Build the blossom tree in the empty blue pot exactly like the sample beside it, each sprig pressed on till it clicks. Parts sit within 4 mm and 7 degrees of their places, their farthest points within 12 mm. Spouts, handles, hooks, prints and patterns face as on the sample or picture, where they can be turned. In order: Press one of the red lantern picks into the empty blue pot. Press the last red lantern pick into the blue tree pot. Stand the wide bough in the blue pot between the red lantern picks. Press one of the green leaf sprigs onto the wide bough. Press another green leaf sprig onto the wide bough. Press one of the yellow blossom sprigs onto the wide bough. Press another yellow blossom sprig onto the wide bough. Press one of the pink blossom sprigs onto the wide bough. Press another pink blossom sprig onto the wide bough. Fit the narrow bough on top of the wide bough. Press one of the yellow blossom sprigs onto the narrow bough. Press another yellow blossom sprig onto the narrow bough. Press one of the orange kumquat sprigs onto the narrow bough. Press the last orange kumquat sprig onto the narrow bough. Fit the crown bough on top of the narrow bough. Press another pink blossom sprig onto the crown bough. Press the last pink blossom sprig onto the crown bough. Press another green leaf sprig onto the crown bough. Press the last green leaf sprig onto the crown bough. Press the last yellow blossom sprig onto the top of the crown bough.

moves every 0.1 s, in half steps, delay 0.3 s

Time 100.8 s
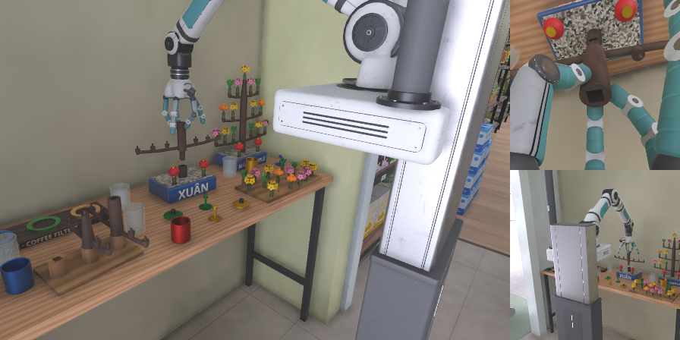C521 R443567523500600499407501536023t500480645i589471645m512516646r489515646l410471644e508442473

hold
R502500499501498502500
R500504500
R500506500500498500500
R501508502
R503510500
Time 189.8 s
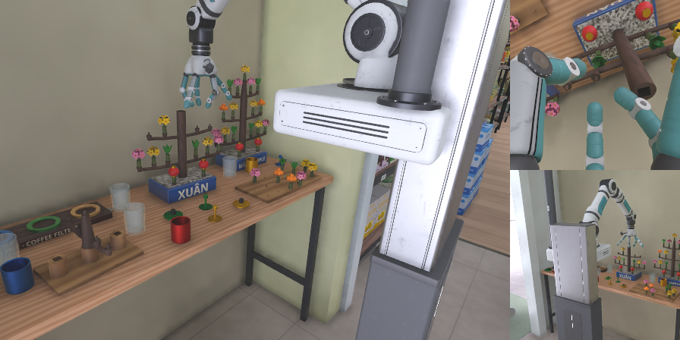C521 R462549525499600500412499547040t500473645i609464632m517523646r483523646l390464631e523426469

R608536544500464500500
R607538545500466500500
R605542543502466499500
R605542543502466499500l500500501
R604544542500466497500
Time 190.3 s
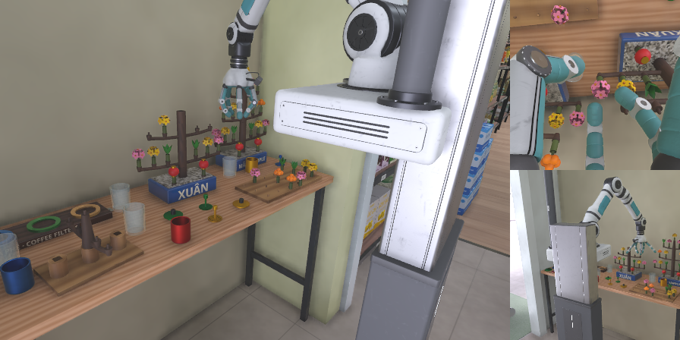C521 R491558538499600500401499515043t500471646i610465632m518524647r482524647l388464629e534425476

R604546542502468499500l500499500
R603548540502468499500
R603550540502468499500
R600552542502466499500l498500498
R599554541500468500500
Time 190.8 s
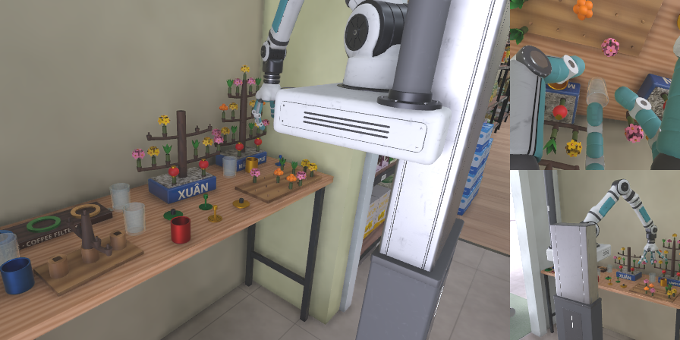C521 R519570550499600500401499484044t500470646i610465632m518524647r482524647l387463629e543430487

R597558539500468500500
R595562536502468499500
R589564535502472499500
R575562529502476499500
R556558521502482499500
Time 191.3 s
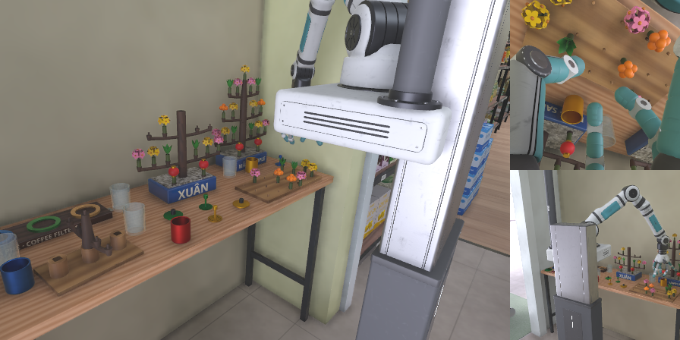C521 R546585561499600499411499455044t500470646i610465632m518524647r482524647l390464632e556442500

R533544510502490499500
R515530504502496499500
R504514499
hold
R500498497
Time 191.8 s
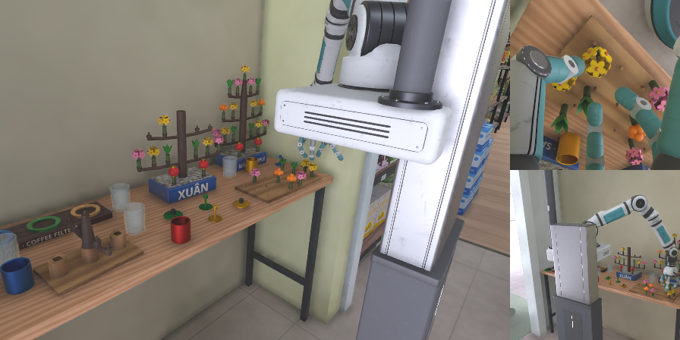C521 R564601569500600499421499438044t500470646i610465632m518524647r482524647l390464632e565456509

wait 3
R499496496
R498496494
hold
R498498497
hold
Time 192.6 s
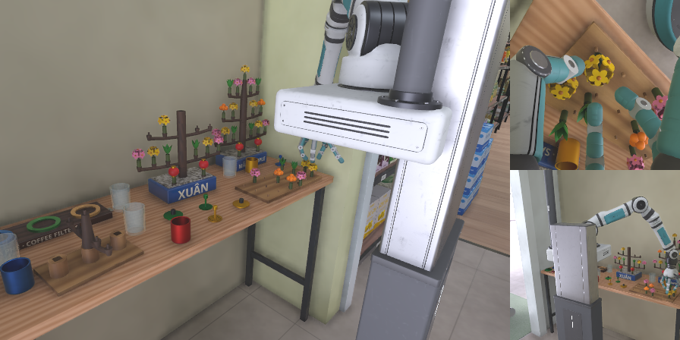C521 R565604569500600500422500438044t500470646i610465632m518524647r482524647l390464632e565458510

R500498497
R502500496
R501506494501498502500
R502516493
R502526493
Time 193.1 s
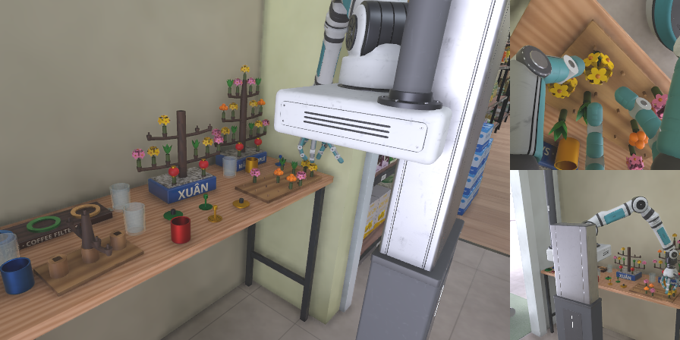C521 R564604569500600500422500438044t500470646i610465632m518524647r482524647l390464632e565457510

R502530496t500502500i503499497m499499500r501498500l498499497
R500524497t500503499i502499498m498497499r502497499l498499498
R500514497t500500501i503499497m499499500r501500500
R499506498t500502500m498497500r502498500l497499497
R500502497t500505500m497496500r504495500
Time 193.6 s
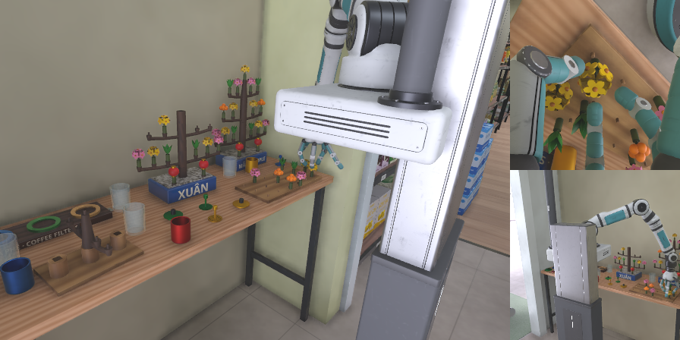C521 R565610568499600500422499437042t500471646i610464632m517524647r483523647l390464632e565461512

R500500497t500505500
Rt500504500m497496500
Rt500501500m499499500r501499500
R500492497t500514493i501500499m492490494r507490494l499500499
R500476497t500525484i498500501m486481486r514481486l502501501
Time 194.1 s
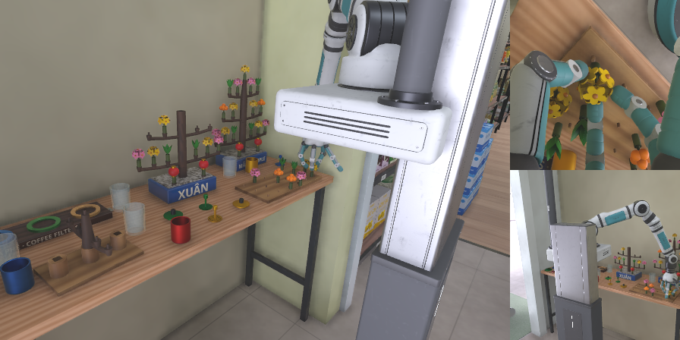C521 R565612568499600500422500437032t500476647i610464632m514520647r486519647l390464632e565463512

R494460495500504500500t500531478i495501504m483476481r517476481l504501504
R468448487500512500500t500528480i494502504m484477483r516478483l505502504
R439444479500520500500i496502503r516479484l504501503
R414440472500530500500t500525483i498501502m487479485l504501503
R401440469500536500500l505502504
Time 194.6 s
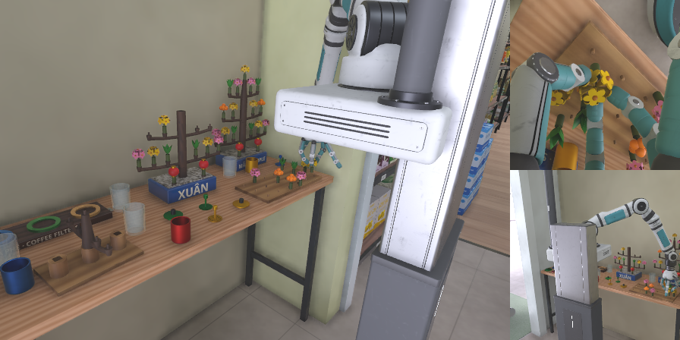C521 R563606568499600500421500439023t500481644i604466637m511516645r488516645l395466636e565460511

R397440467500536500500
R396442466500536500500i500500499l502501501
R395442467498538501500
R395444467498538501500i498501501
R395446467498538501500i494502504
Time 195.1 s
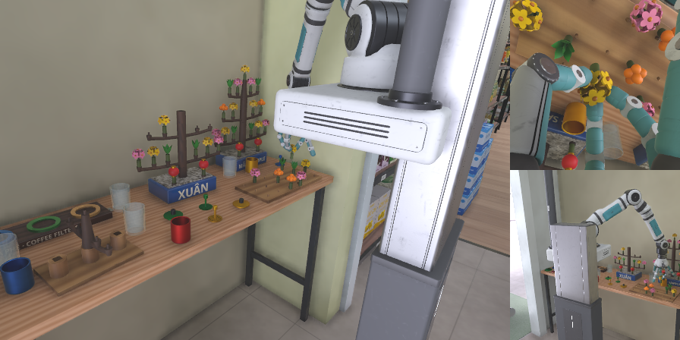C521 R539590560500600501406500465021t500482643i600468640m510515644r489515644l400468640e552446503

R396446466498538501500
R395446467500538500500
R395448467500536500500
R395450467500536503500
R395450467500538503500
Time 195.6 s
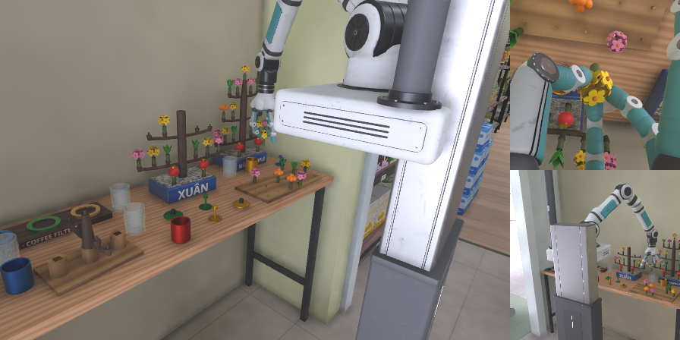C521 R510576551500600500400500500021t500482643i595470643m510515644r489515644l405469643e539437492

R395450467500538500500
R395450467500538500500
R395454467498538501500
R399458469500538503500
R411466472500534503500
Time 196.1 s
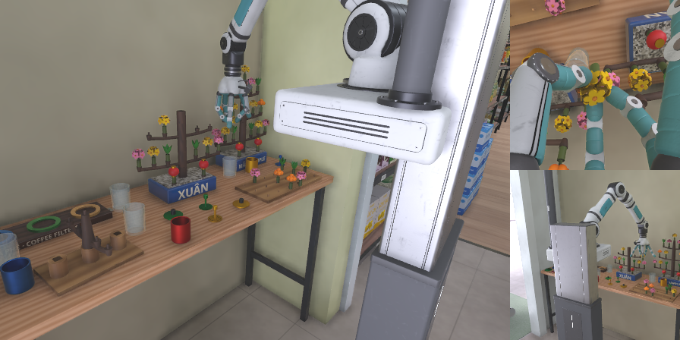C521 R483564543501600501405500531021t500482643i593470644m510515644r489515644l405469643e528433481

R428474477498526501500
R451486485500518500500
R473496490500510500500
R490500497
R500500500500502503500
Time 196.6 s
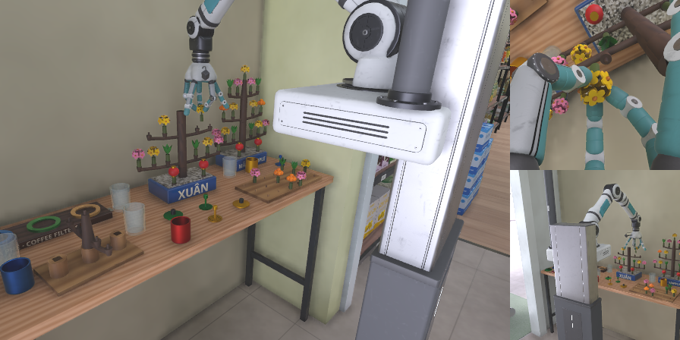C521 R456553535501600500420500561022t500481643i593470644m510515644r489515644l405469643e518434476

hold
Ri501500499m486479484r517480483
hold
hold
R504498502i498500501m485478483r517478483
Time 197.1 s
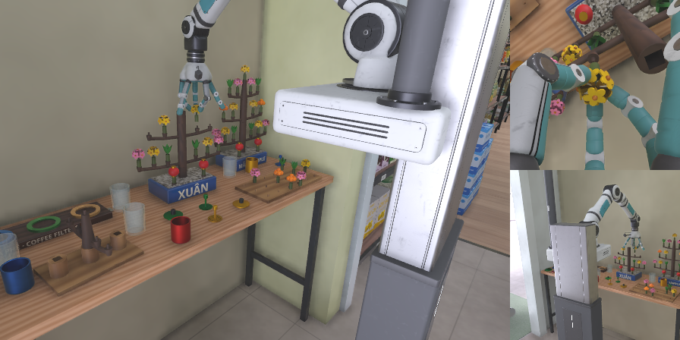C521 R453554534500600500423500563024t500480644i593470644m512516645r488516645l405469643e516436475

R507498502
hold
R503498500
hold
hold
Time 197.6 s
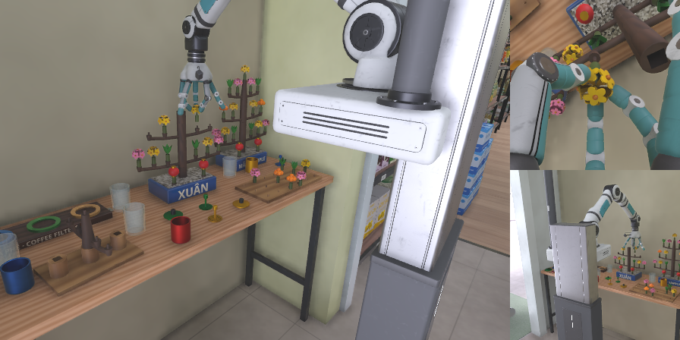C521 R454554534500600500423500563026t500479645i592470644m513517646r488517646l405469643e517436475

R503500500
R503504500
R503508500
R503508500
R503508500m483477482r517477482
R502508499
R502508499
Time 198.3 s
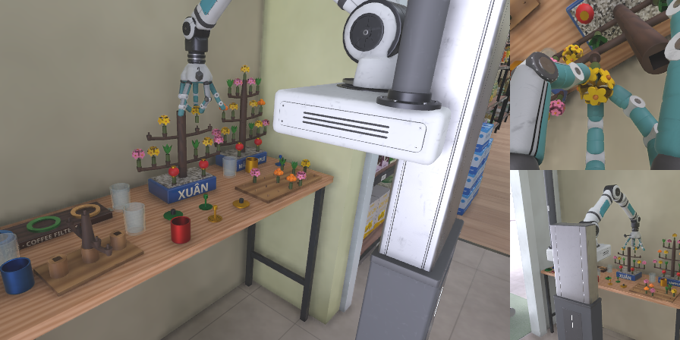C521 R454555535500600500423500563027t500479645i592470644m513518646r488518646l405469643e516436476

R502508499
R504508499
R504506499
R503506500
R504506502
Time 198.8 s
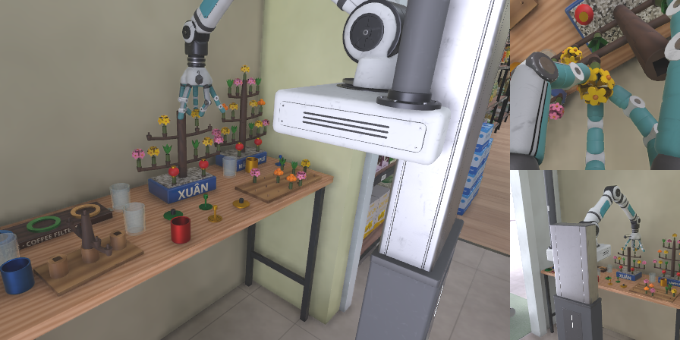C521 R454558535500600500423500563027t500479645i592470644m513518646r488517646l405469643e515438476

R504508502
R506508501
R506510501
R504514502
R503516500
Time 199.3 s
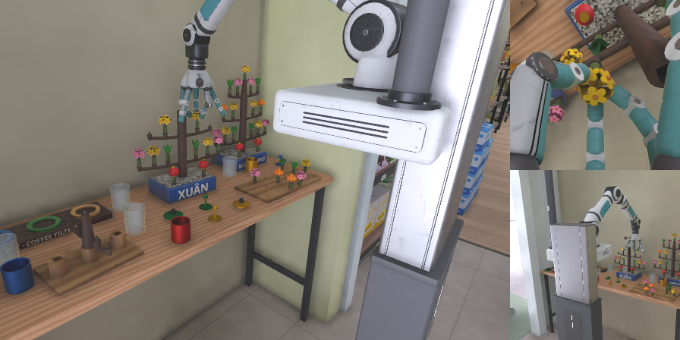C521 R454560535500600500423500563027t500479645i592470644m513518646r488517646l405469643e515438477

R503518498
R503518498
Rt500529480r516477482
hold
hold
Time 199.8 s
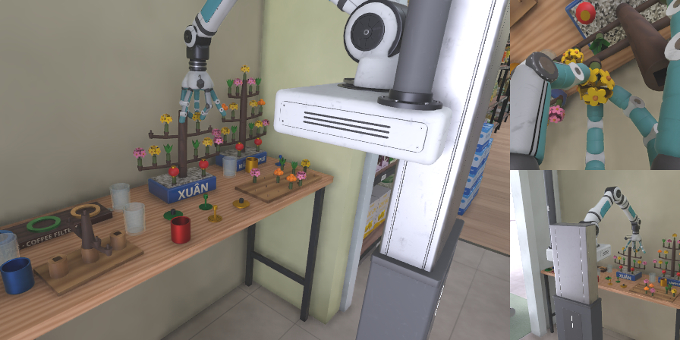C521 R454561536499600500423499563027t500479645i592470644m513518646r488517646l405469643e515439478

R501512494t500521487m488483489r512483489l497499498
R500506493t500506497m496495497r504495497l499500499
R500502493t500499500m501500500r501500500l499500500
R501500494r500501500
R501498494m501500500l498499499
R502494496t500500499m501501500r500501500
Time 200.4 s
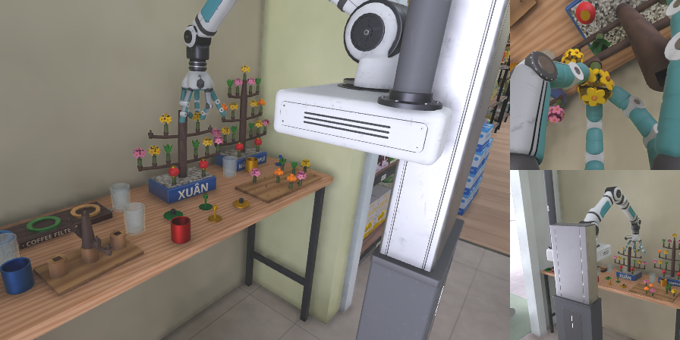C521 R454560536499600500423499563027t500478645i592470644m512518645r487517646l405470644e515439478

R502494496t500497500i504499498m502503500r498504500l497499498
R503492498t500495500m503504500r497505500l497499498
R502478499
R504464499t500498500i507498495l493498495
R513446500t500500501i510497493l488496491
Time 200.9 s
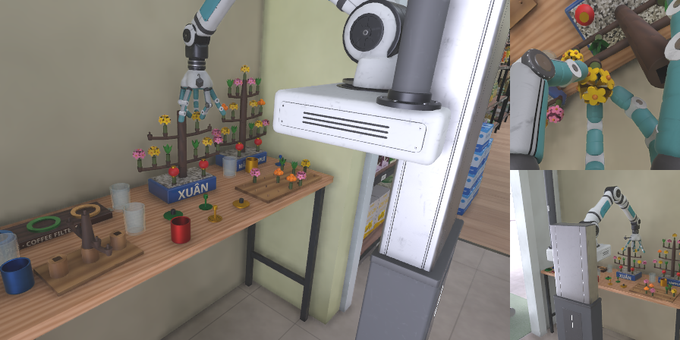C521 R454560535500600500423500563033t500475645i592470644m514520646r486520646l405469643e515438477

R527440500t500500501i514495490l491497493
R557460499500502500500t500499501i512496491m501501501l488496490
R587492499i508497493
R606524500500504500500i504499496l492497493
R612544498l493497494
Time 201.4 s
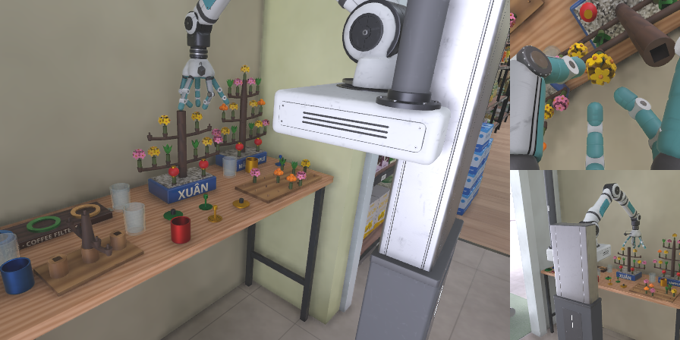C521 R456549535500600500423500563042t500471646i604466637m517523646r483524646l397467638e519432474

R610556497499504498500i504499496l494498494
R607562499i504499496l497499497
R604566499502504499500
R603568497502504499500
R602570498500504500500
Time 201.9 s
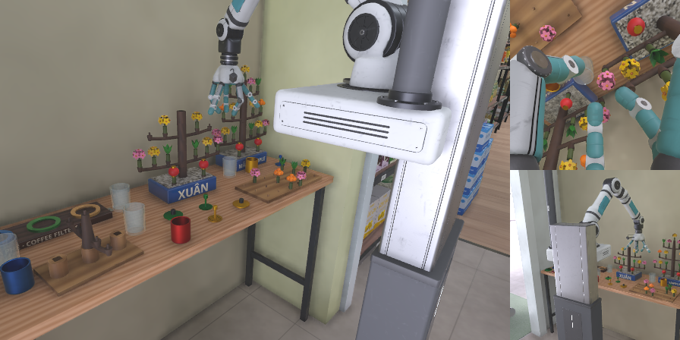C521 R483556535500600500425500566043t500470646i609465633m518524647r483524646l389464631e530426474

R602574498500504500500
R599576498
R596576498502502499500
R593578497502504499500
R590578497
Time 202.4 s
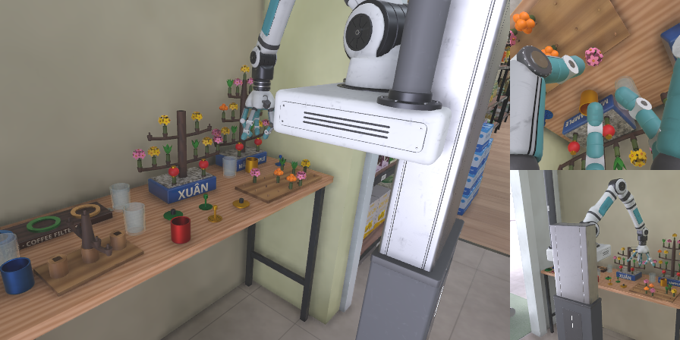C521 R511575535500600500427500568043t500470647i609465633m518524647r483524646l387463629e538429483

R576570498500504500500
R560558497
R539542498
R522528499
R509512498
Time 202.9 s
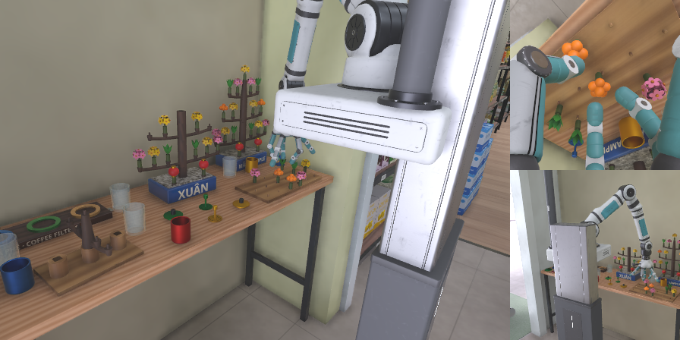C521 R535597534499600500429500570043t500470647i609465633m518524647r483524646l387463629e546440497

R503502498
hold
hold
R500498497
hold
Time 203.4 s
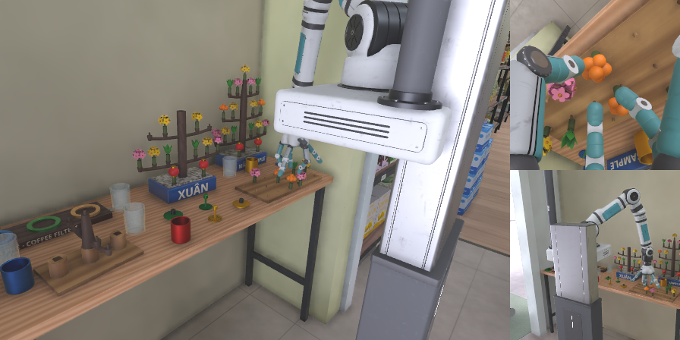C521 R540604535500600500429500571043t500470647i609465633m518524647r483524646l387463629e549445501

R499498496
R499498496
hold
hold
R499506498
R499516498
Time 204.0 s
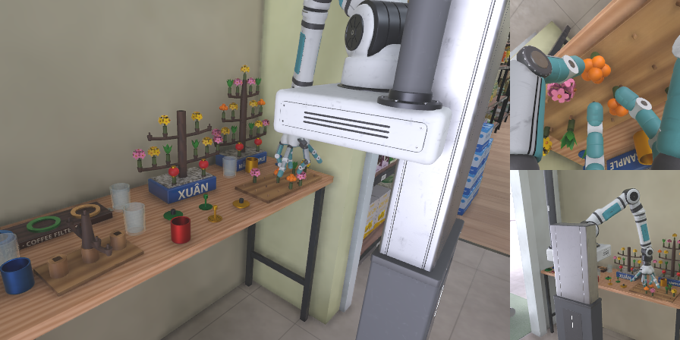C521 R540604534500600500429500571043t500470647i609465633m518524647r483524646l387463629e548445501

R502526499
R502530499t500502500m499498500r501499500
R502526499t500503499i503499497m498497499
R500518497t500508497i502499498m495494497r504494498l503501503
R500508497t500502500i504499496m498498500r501498500l499500500
R500502497t500504501m498497500r502496500
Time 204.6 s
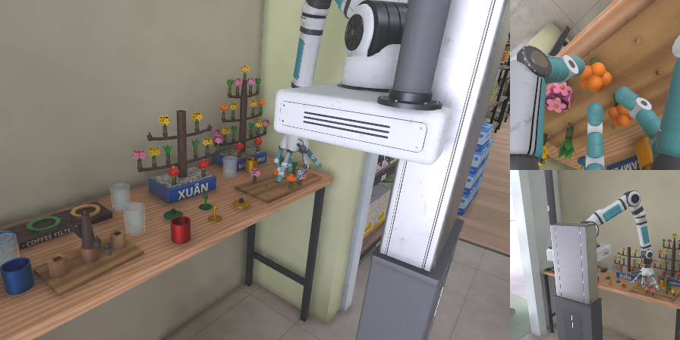C521 R540609534500600500429500571043t500471647i609465633m518524647r483524646l387463629e548449504

R502500499t500501502m499498501r502498501
Rt500503501m498497501r502497501
Rt500499500m499499500r500501500
R500496500t500513494i502499498m494492495r506491495l501500501
R502484499t500524485i499500500m487483488r513483488l504501503
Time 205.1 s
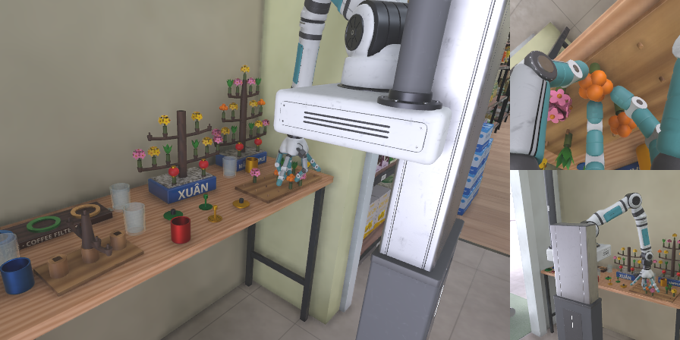C521 R540612534500600500429500571032t500476647i609465633m514520646r485520646l388464630e547451505

R498466497t500531478i496501503m484478482r517477482l507502506
R476450488t500529479i495501504l506502505
R452442479t500527481i496501503m484478483r515477483l506502505
R428436471t500525483i498500502m485479485l506502505
R413432468r514479485l506502504
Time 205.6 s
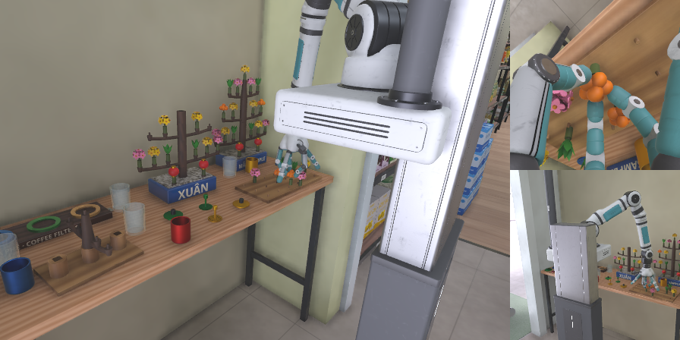C521 R539607534500600500429500571024t500481644i604466637m512517645r488517645l393465634e548448503

R405432464
R404434462i499501501l503501502
R404436462i497501502l505501503
R402438466
R400440468i499500500
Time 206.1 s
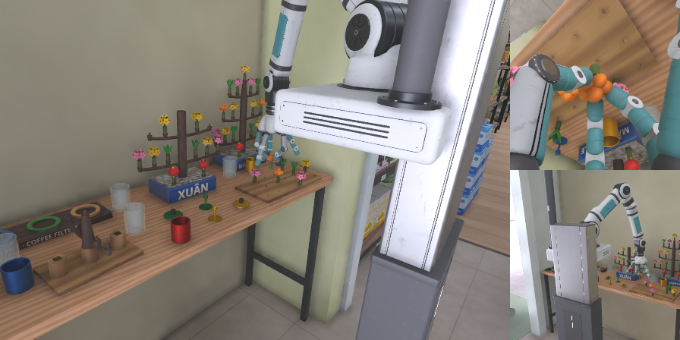C521 R517589526500600501429500571021t500482643i600467639m511516644r489516644l401468640e537435490

R400440468i499500500l502501501
R401442465i499501501l502501501
R399444466i496501502
R399446469l502501501
R399446469i499500500l502501501
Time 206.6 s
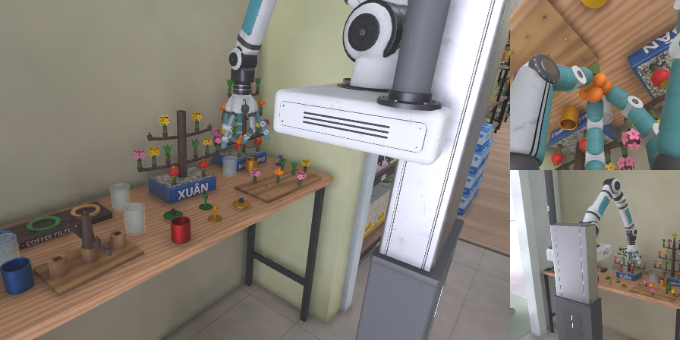C521 R490573516500600501429500571021t500482643i597468641m511516644r489516644l406469643e528427474

R397448470i498501501
R394452470i497501501l502501501
R393456471
R392460474
R392466479i498501501l502500500
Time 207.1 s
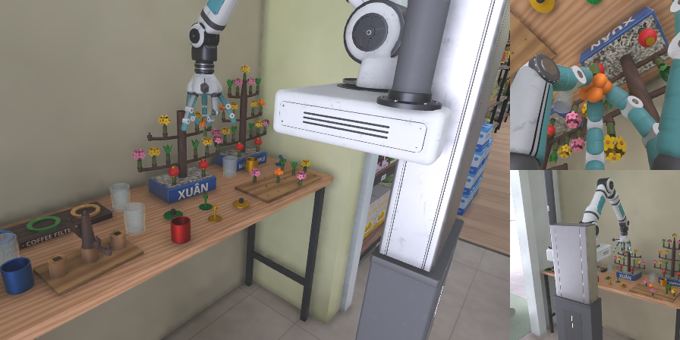C521 R465560508500600501429500571021t500482643i594469643m511516644r489516644l408470644e521425464

R392476484
R406492491
R424506499
R454514505
R476514508
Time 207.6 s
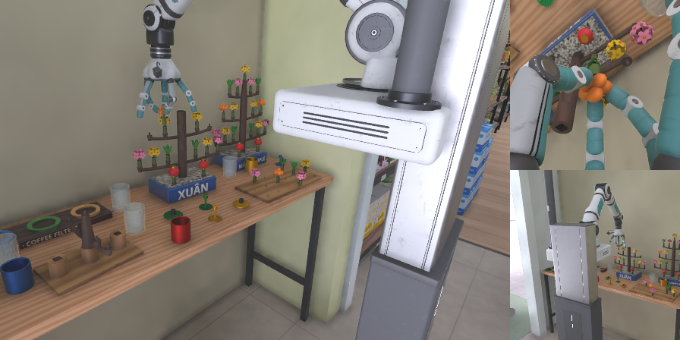C521 R432551501500600500429500571021t500482643i590471645m511516644r489516644l411471645e509432460

R492508506
hold
Rt500525483m485479483r515479483l500500501
hold
hold
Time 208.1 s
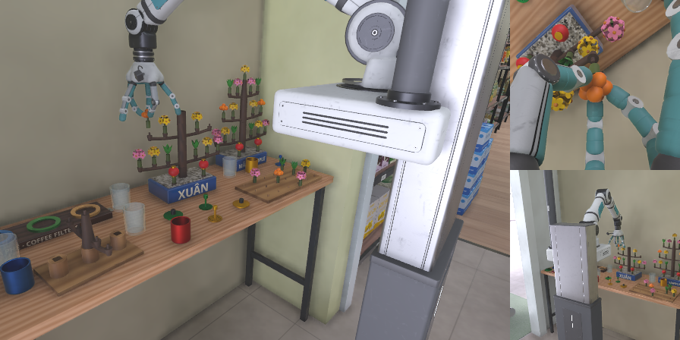C521 R422554502500600500429500571023t500482644i589471645m512516645r488516645l411471645e501441462

hold
R504498502
R505498504
hold
hold
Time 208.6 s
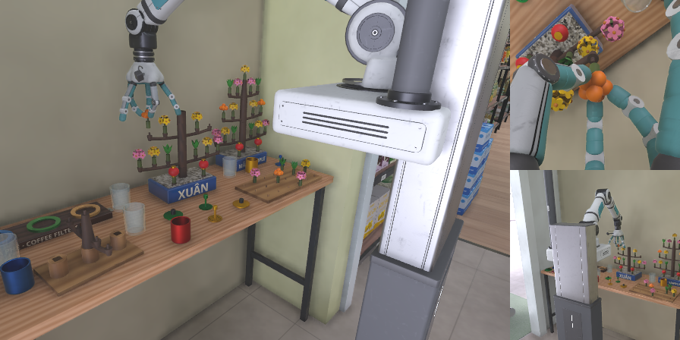C521 R422554502500600500429500571025t500480645i589471645m512517645r487517645l411471645e502441462

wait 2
R506502501
R506506501
R504508499
R504508499
R503508500
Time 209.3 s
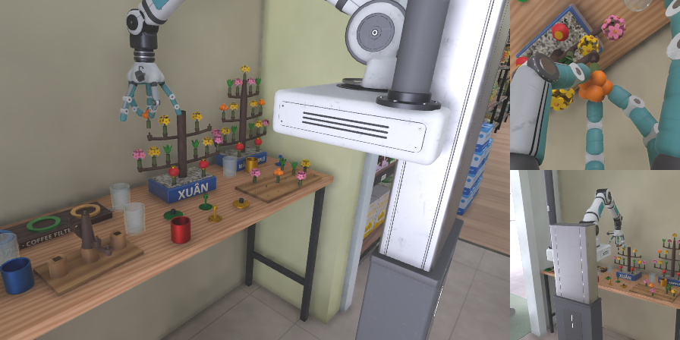C521 R422554503500600500429500571027t500479645i589471645m513517645r487517645l411471645e502441462

R503508500
R503508500
R503508500
R503508500
R503508500
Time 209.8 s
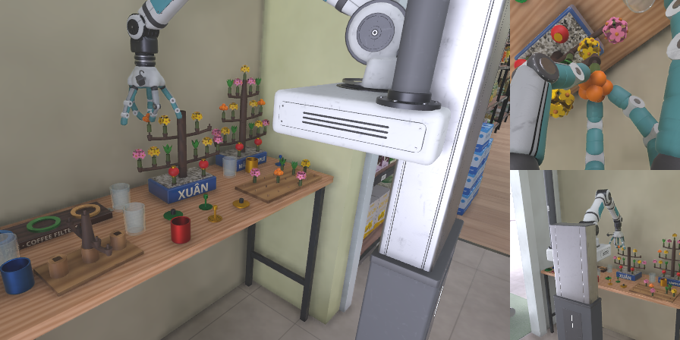C521 R422557503500600500429500571027t500479646i589471645m513517645r487518645l411471645e501442462

R502508499
R500508497
R500510497
R502510499
R502512499t500529481m482479483l500500499
